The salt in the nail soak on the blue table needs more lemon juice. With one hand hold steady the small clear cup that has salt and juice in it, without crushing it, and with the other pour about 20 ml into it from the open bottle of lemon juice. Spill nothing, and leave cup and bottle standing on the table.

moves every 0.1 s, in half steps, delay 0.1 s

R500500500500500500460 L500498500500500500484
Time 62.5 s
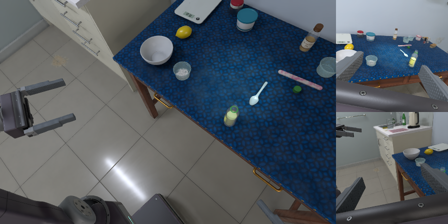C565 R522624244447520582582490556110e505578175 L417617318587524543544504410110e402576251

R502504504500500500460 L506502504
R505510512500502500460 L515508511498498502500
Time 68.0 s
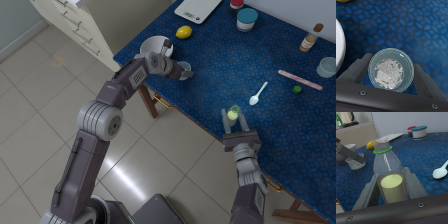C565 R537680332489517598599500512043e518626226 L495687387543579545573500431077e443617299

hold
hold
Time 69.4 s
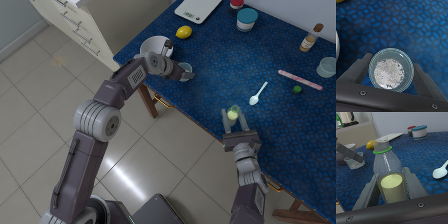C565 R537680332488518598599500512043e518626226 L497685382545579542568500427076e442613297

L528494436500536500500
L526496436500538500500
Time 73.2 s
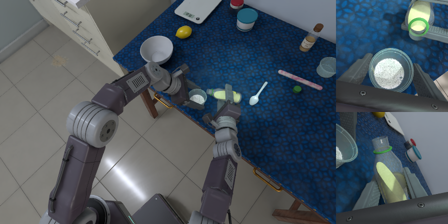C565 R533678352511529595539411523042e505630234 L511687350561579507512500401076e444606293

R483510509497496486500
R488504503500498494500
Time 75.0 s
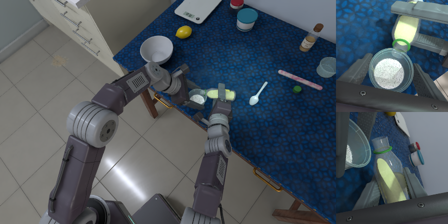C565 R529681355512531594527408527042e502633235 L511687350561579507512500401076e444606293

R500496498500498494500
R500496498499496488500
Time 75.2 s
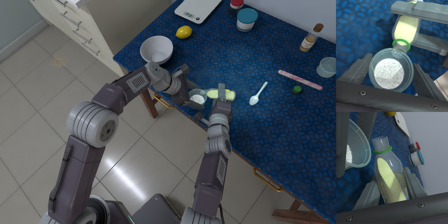C565 R529681355512531594527408527042e502633235 L511687350561579507512500401076e444606293

R502496498499494484500
R502496500497494482500
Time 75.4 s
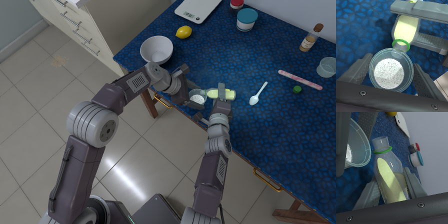C565 R529681355512531594523407527042e502634235 L511687350561579507512500401076e444606293

R502494500497494482500
R500492500499494484500
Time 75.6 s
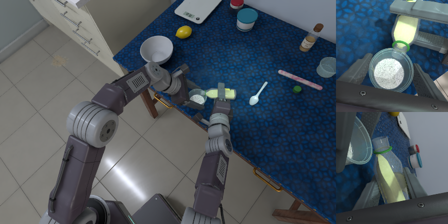C565 R530681356512531594516406529042e502634235 L511687350561579507512500401076e444606293

R500492498499496488500
R500494498499498490500
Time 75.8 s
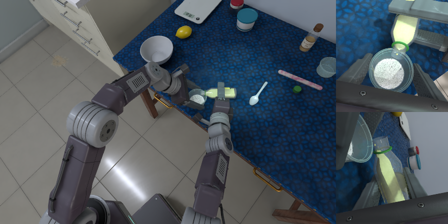C565 R530680356512531594510405530042e503635235 L511687350561579507512500401076e444606293

R500494498499498492500
R500496498500498496500
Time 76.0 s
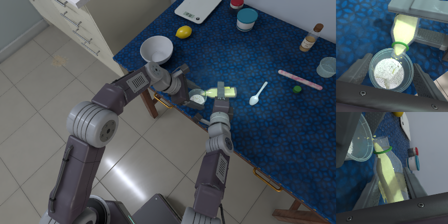C565 R530680356512531594506405530042e502635236 L511687350561579507512500401076e444606293

R500496498500498498500
R498496496500500498500
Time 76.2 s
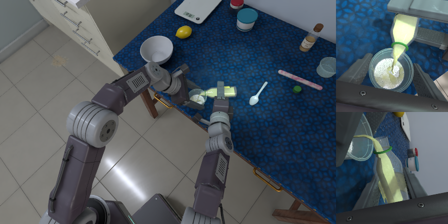C565 R530680356512531594504405531042e502635236 L511687350561579507512500401076e444606293

R498496496500500498500
hold
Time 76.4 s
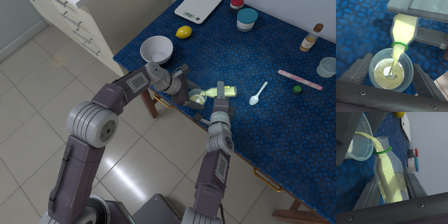C565 R530680356512531594504405531042e502635236 L511687350561579507512500401076e444606293

R500498496500500498500
hold
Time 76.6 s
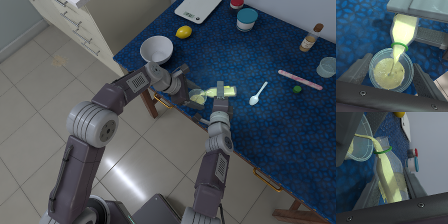C565 R530680356512531594503405531042e502635236 L511687350561579507512500401076e444606293

R500496496500498498500
hold
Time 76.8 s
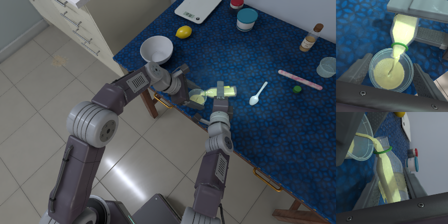C565 R530680356512531594502405531042e502635236 L511687350561579507512500401076e444606293

hold
hold
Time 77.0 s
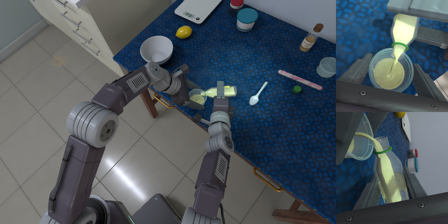C565 R530679356512531594502405531042e503635235 L511687350561579507512500401076e444606293

R498496498502500498500
hold
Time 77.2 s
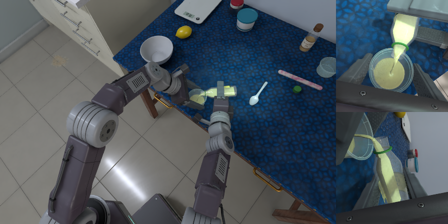C565 R530679356512531594502405531042e503635235 L511687350561579507512500401076e444606293

hold
R500498496
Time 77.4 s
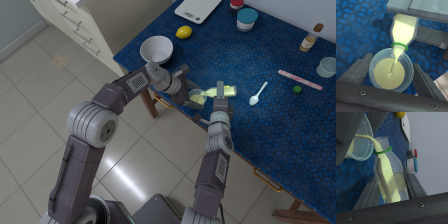C565 R530679357512531594501405531042e502635236 L511687350561579507512500401076e444606293

R500500494500502504500
R500500494501504510500
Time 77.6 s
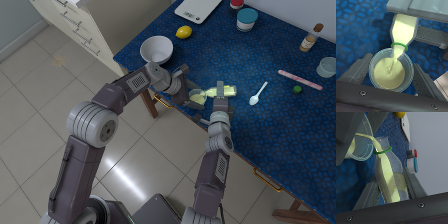C565 R530679357512531594501405531042e502635236 L511687350561579507512500401076e444606293

R498502494501506516500
R498504492503506520500
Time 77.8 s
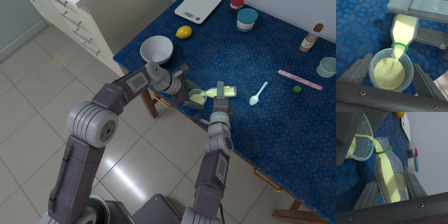C565 R530680356512531594504405531042e502635236 L511687350561579507512500401076e444606293

R498504492504506524500
R498500492504508524500
